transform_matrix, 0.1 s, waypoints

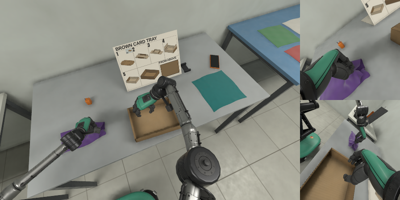R 535 -376 942, 0 4 -100, 9 100 4, 44, tips 15 17 124, 21 76 125, 4 76 125, -13 76 122, -27 79 109. L 593 -88 858, 7 -12 -99, -100 5 -7, 0, tips 14 -39 123, 21 -49 125, 3 -48 125, -13 -47 122, -28 -49 109. Base. Camera 220 -313 1601, 49 -15 -86, -35 -94 -4
right matrix: -0.996 0.092 0.003 0.535 0.092 0.995 0.036 -0.376 0.000 0.036 -0.999 0.942; gripper: 0.044; thumb: 0.015 0.017 0.124; index: 0.021 0.076 0.125; middle: 0.004 0.076 0.125; ring: -0.013 0.076 0.122; little: -0.027 0.079 0.109
left matrix: -0.060 -0.996 0.066 0.593 -0.992 0.052 -0.115 -0.088 0.111 -0.072 -0.991 0.858; gripper: 0.000; thumb: 0.014 -0.039 0.123; index: 0.021 -0.049 0.125; middle: 0.003 -0.048 0.125; ring: -0.013 -0.047 0.122; little: -0.028 -0.049 0.109
base: 0.000 0.000 0.000

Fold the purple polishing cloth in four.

right matrix: -0.996 0.090 0.004 0.535 0.090 0.995 0.035 -0.376 0.000 0.035 -0.999 0.942; gripper: 0.043
left matrix: -0.059 -0.997 0.057 0.592 -0.990 0.051 -0.132 -0.082 0.129 -0.064 -0.990 0.869; thumb: 0.021 -0.077 0.100; index: 0.018 -0.024 0.111; middle: 0.006 -0.035 0.118; ring: -0.012 -0.048 0.122; little: -0.028 -0.050 0.110
